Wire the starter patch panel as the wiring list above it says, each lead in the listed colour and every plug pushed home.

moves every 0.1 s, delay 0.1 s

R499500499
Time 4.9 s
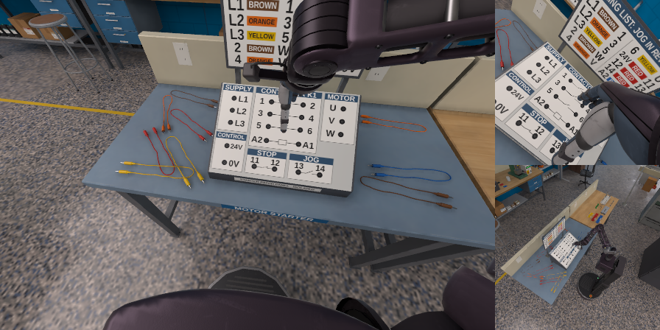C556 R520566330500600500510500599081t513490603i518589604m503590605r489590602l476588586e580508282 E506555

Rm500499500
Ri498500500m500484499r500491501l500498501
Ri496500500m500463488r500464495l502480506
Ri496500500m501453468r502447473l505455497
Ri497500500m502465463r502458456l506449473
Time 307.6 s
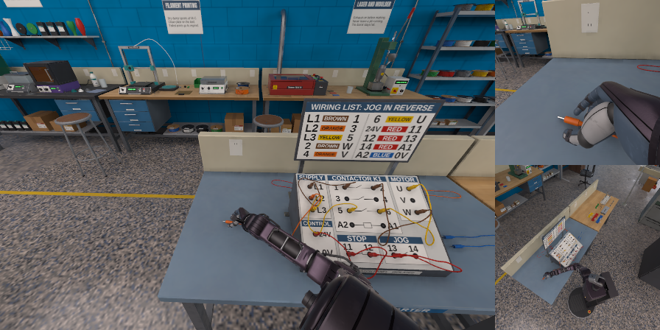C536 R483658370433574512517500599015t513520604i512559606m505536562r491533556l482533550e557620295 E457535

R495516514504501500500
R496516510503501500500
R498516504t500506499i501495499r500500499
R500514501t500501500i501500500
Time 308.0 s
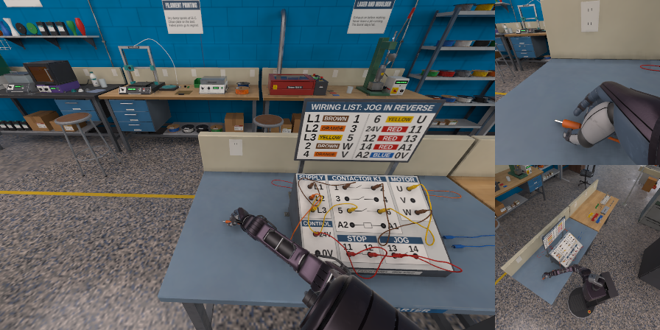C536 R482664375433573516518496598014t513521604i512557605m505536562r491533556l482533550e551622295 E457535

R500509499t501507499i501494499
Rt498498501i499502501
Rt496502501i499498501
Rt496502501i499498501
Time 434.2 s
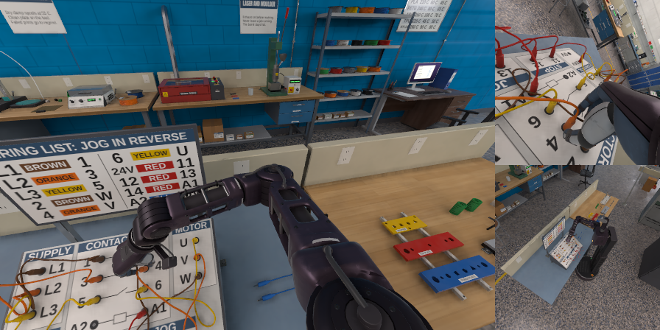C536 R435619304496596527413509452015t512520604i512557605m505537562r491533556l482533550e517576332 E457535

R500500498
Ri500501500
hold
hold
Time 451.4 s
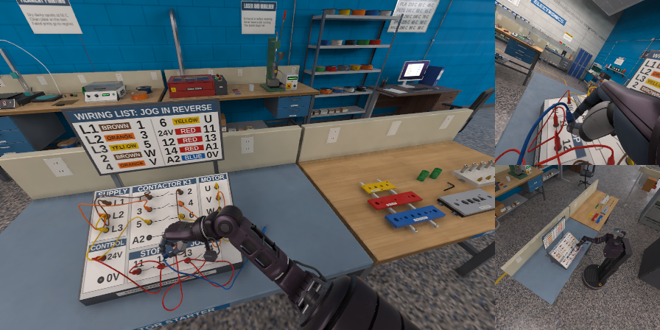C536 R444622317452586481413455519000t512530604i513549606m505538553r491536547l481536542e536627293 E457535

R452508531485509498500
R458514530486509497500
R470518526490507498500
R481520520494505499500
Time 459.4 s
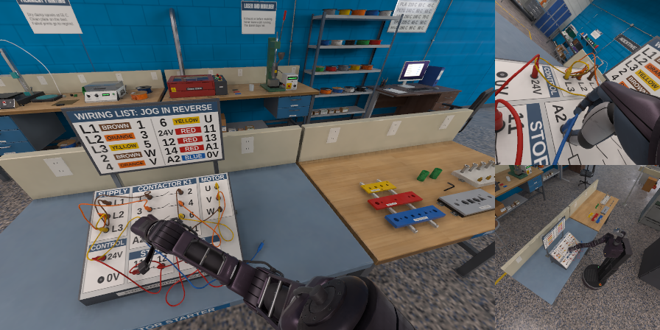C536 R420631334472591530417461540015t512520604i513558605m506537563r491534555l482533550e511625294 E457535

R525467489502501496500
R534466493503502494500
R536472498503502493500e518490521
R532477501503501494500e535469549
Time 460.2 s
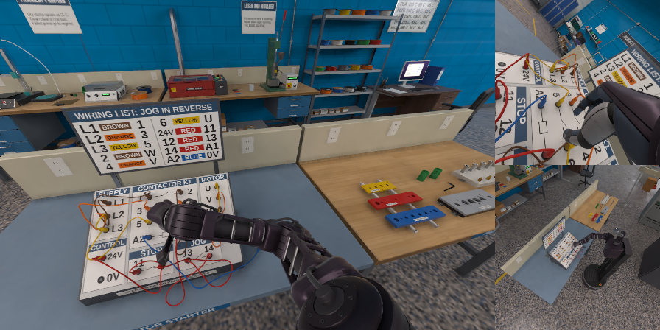C536 R443612332484591538414469540015t512520604i513558605m506537563r491534555l482533550e531605319 E457535

R554496508502502492500e554448512
R554505508503502491500
R553512509503502491500
R550520508503502492500
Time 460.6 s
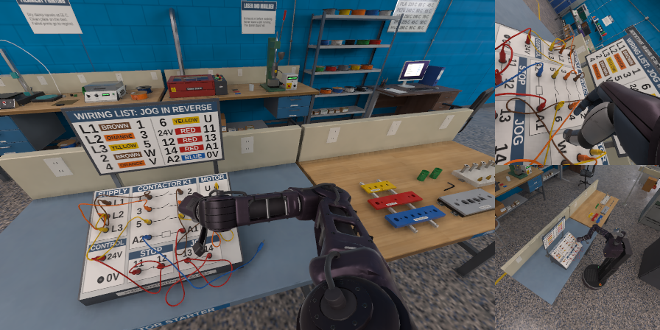C536 R465610336495591542412476542015t512520604i513558605m506537563r491534555l482533550e552585326 E457535

R547526508503503492500
R544531507503503492500
R541535507503502491500
R539538507503502491500
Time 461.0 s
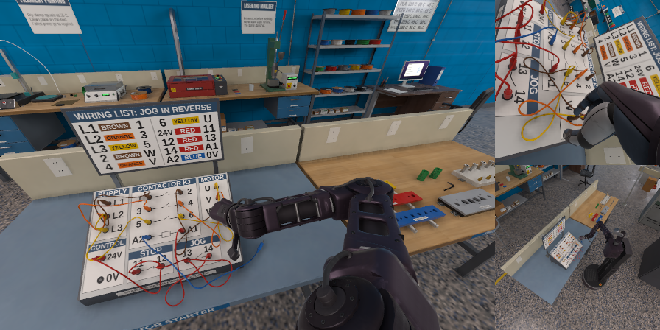C536 R485620340507589546412484544015t512520604i513558605m506537563r491534555l482533550e569576320 E457535

R537540506503502492500
R536541506504502492500
R535541505504502492500
R531542504503503492500
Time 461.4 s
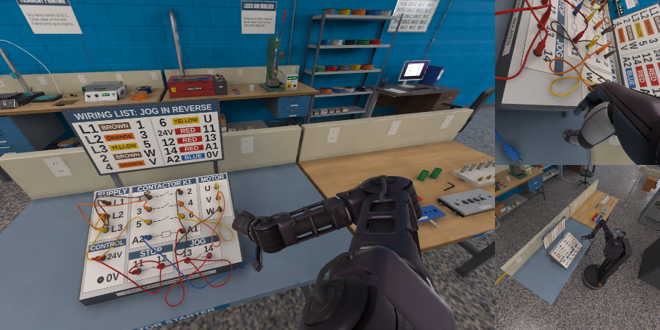C536 R501636343518585550411492546015t512520604i513558605m506537563r491534555l482533550e575572317 E457535

R528542504503503493500
R520538503502502494500
R512531501502501496500
R505519500
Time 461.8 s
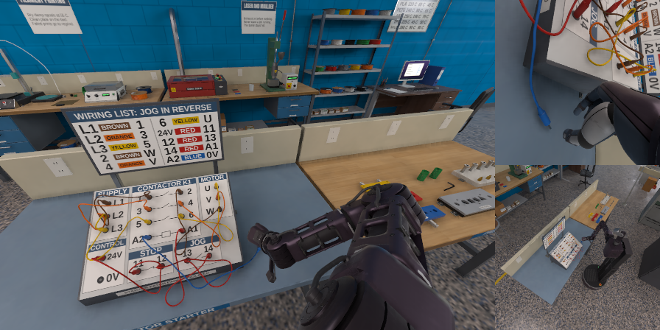C536 R513653345528581552412499548015t512520604i513558605m506537563r491534555l482533550e576576315 E457535

hold
hold
R499500499
hold
R497503500501500500500t500502500i500499500
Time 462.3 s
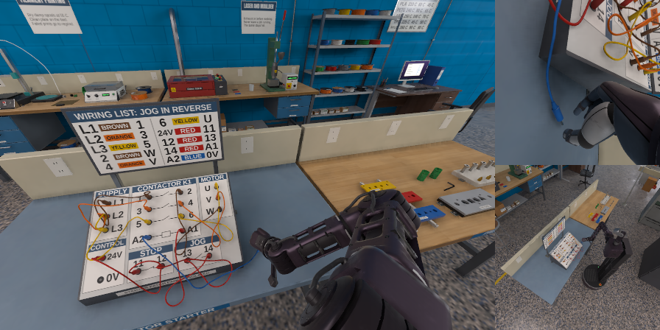C536 R515657346529580553413500549015t512520604i513558605m506537563r491534555l482533550e575580315 E457535

R494509501503501501500t501507499i501494499m500500498r500500499l501500499
R492514501504502502500t500501500i500499500m499500500r500499500l501500500
R493515501t500505499i500495499m500500499r500500499l501500500
R496514500502500501500t499498501i499502501m500500501r500500501l500500501
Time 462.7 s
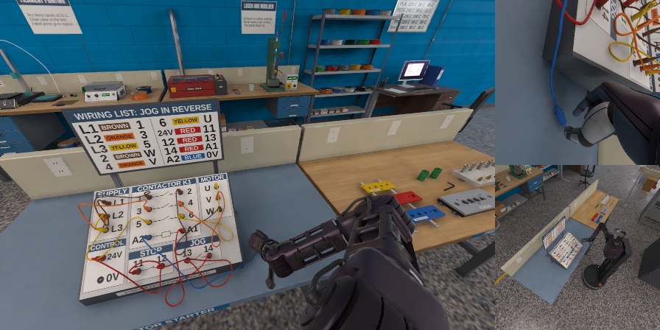C536 R513661346529578555413497550009t513524604i513555604m505537561r491534555l482533549e573584314 E457535

R498513499501500500500t500498501
R499510499
R499505499i500501500
R500502500
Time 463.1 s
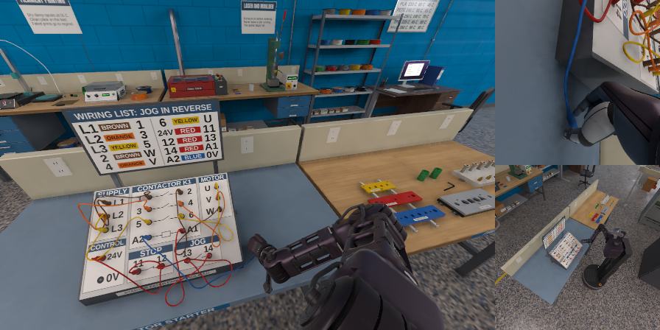C536 R512666346529577556414496550012t511522604i513557605m505536562r491534556l482533550e572589313 E457535

hold
Rt502505500i500495500
hold
Rt502505500i500495500
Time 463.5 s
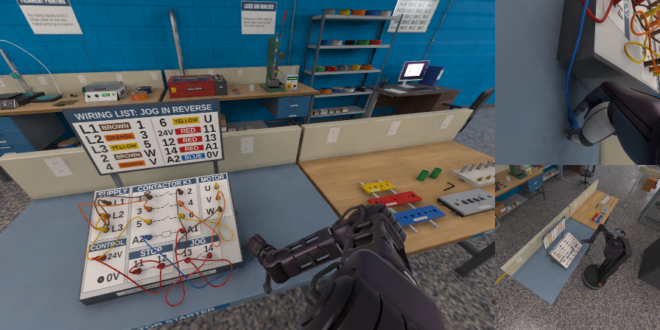C536 R512666347529577556414496550010t510524604i513555605m505536562r491534556l482533550e572589313 E457535

Rt503505500i501494500
Rt502505500i501494500
Rt502505500i501493500
Ri501492499
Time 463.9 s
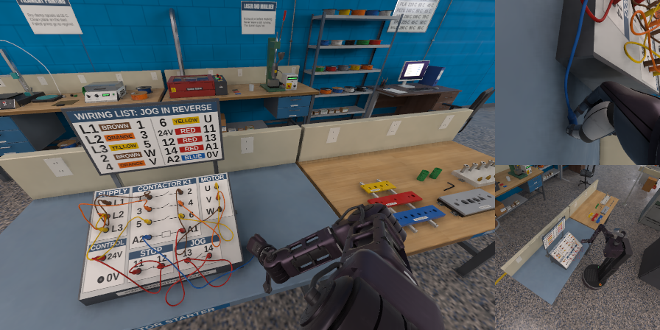C536 R512666347529577557414495550004t511528605i513552606m505537562r491534556l482533550e572589313 E457535

Rt502504499i501492498r500500499
Rt502509496i502488495m500500498r500500498l500500498
Rt503514494i503483493m500500497r500500497l501500498
Rt503514495i503484494
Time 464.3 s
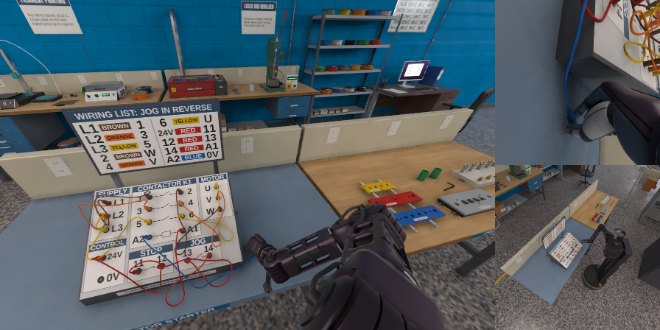C536 R512666347528577557414495550002t511529604i513550606m505537561r491534555l482533549e572589313 E457535

Rm500500497r500500498l501501498
Rt502513496r500500498
Rm500500497r500500498l500500498
hold
R500500499t502514495i503482493m500500497r500500498l500500498
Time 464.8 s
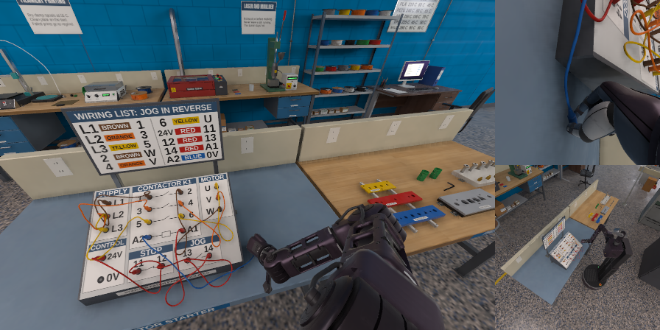C536 R512666347528577557414495550001t512530604i513550606m505537557r492534551l482533546e572589313 E457535

R497489497498499501500t503519492i504478490r500500498
R492474495495498502500i504477490m500500498r500500498l500501498
R484459492492496505500t502514495i503483493m500500498r500501498
R478452489488494507500t502509497i502489496l500501498
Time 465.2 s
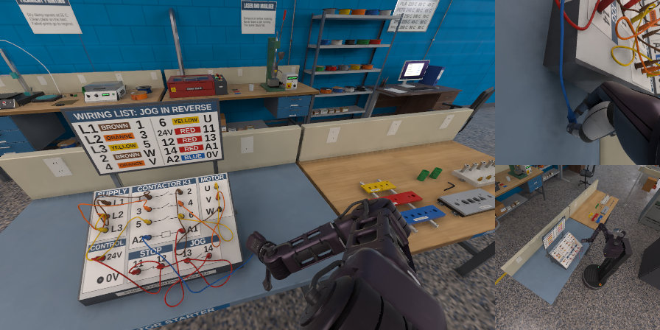C536 R510659345526580554413496549001t511530604i514549606m506537555r492534549l482534544e573586314 E457535

R474451486486493508500t502511496i502487495m500501498
R472451485486493509500t502514495i502485494r500501499l500501499
R471452485486494509500t502516494i502483493
R471453485486494509500t503518493i503482492
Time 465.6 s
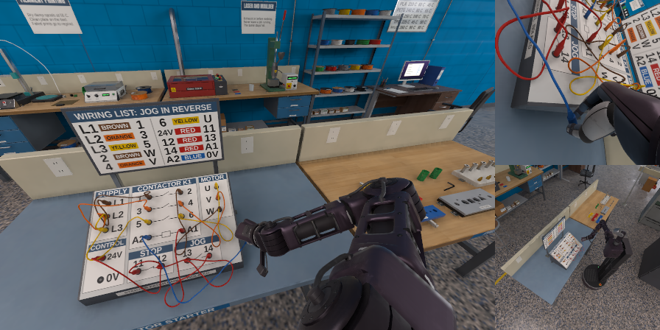C536 R499640339511591539409494541002t511529604i513549606m506538552r492535548l482535543e576572316 E457535

R471454485486493509500t504520492i504480491r500501499
R470454484486493509500t504521492i504479491
R469455484485493509500
R468457483485493509500t504518493i503482492
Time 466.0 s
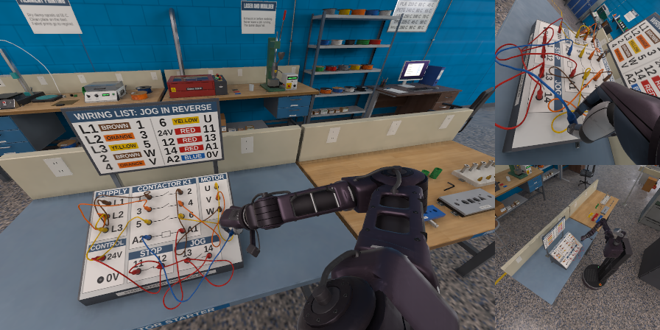C536 R487621332497598521407490534001t510530604i513549606m506538552r492536547l482535543e576566317 E457535

R467457483485493509500t505520492i504480491
R465459483485493509500t505521492i503479490
R463463483486493509500t505518493i502482492e474512515
R459466482486493509500t504512496i501488495
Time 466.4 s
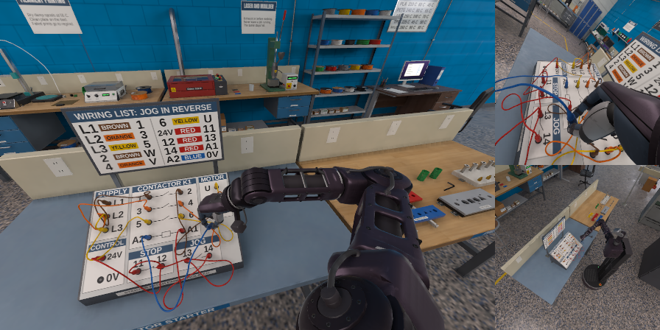C536 R473604325484599500405485528001t510530604i514549606m506538552r492536547l482535543e570569321 E457535

R456472481488494508500t504510497i501490497
R452477480490495506500
R449486480493497505500
R447495480496498504500i502489496
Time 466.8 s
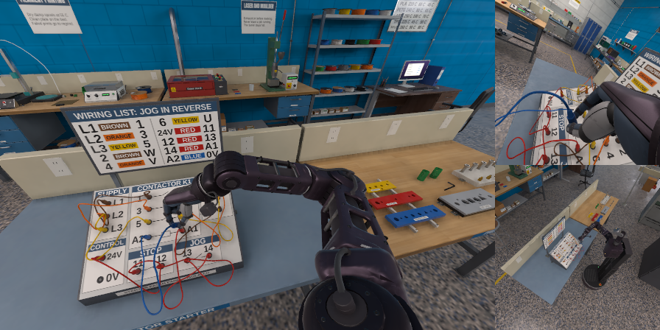C536 R455593317475595482405480523002t512529604i513550606m506538552r492536547l482535543e554576328 E457535

R448506482497498504500t502511497i502488496
R449514483497498504500t502513496i502486495
R452524486497498504500t503516495i503484494
R454530488498498504500t503517494i503482493
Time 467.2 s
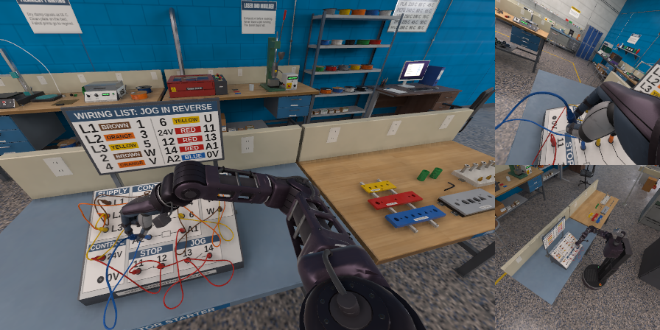C536 R434596310471593477405476521002t512529604i513549606m506538552r492536547l482535543e532584330 E457535

R457536490498498504500t503519492i503480491
R459539491498498504500t503521491i504478490
R460540492498498504500
R461541493498498504500t504520492
